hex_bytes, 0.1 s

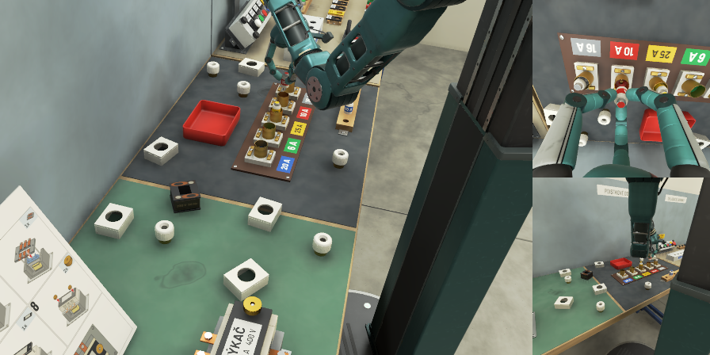R 102 645 1229, 0 100 0, -63 0 -78, 16, tips 0 -16 151, 14 8 151, -14 8 151. Base. Camera 749, 5 62 78, 100 -8 0

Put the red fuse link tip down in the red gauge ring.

7FF8028217F28027F1FD9800800800800800800800800800800800800
